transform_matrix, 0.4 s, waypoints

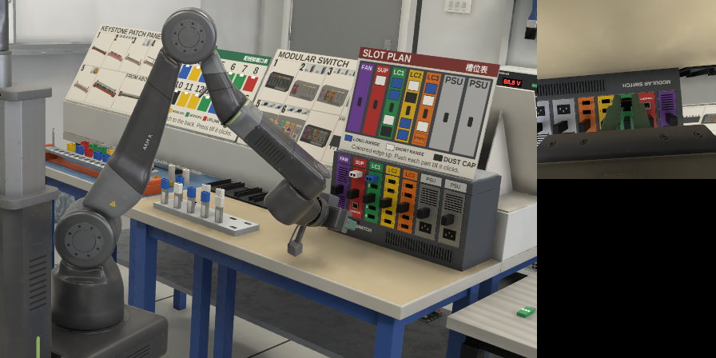R 484 -365 60, 91 -20 -38, 21 98 0, 15. Base. Camera -1108 -1046 574, 85 47 -24, 50 -86 7
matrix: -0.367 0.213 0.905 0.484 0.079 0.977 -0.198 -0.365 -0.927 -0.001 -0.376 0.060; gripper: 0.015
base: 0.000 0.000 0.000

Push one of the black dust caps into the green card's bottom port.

matrix: -0.335 0.213 0.918 0.518 0.073 0.977 -0.200 -0.376 -0.939 0.000 -0.343 0.058; gripper: 0.000
